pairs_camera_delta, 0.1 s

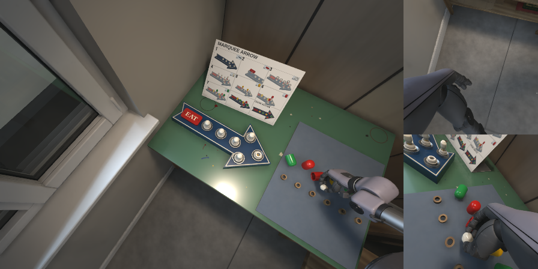R 529 223 826, -5 64 77, -7 -77 64, 17, tips 15 31 124, 22 64 125, 5 62 125, -12 42 56, -28 40 51. L -159 800 841, 30 90 30, 20 25 -95, 96, tips 15 12 123, 26 -105 124, 5 -106 125, -16 -106 122, -40 -102 103. Base. Camera 1733, 0 -36 -93

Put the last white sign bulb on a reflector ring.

R: position x=-38 y=-23 z=+2 rotation rx=-1.0 ry=-8.9 rz=-0.8 grip=-15 thumb thumb_x=+2 thumb_y=+17 thumb_z=-5 index index_x=-1 index_y=-10 index_z=-3 middle middle_x=+0 middle_y=-8 middle_z=-3 ring ring_x=+0 ring_y=+0 ring_z=+0 little little_x=+0 little_y=-1 little_z=+0 | L: position x=+0 y=+0 z=+0 rotation rx=+0.0 ry=+0.0 rz=+0.2 thumb thumb_x=+0 thumb_y=+0 thumb_z=+0 index index_x=+0 index_y=+0 index_z=+0 middle middle_x=+0 middle_y=+0 middle_z=+0 | base forward=+0 left=+0 turn_left=+0.0
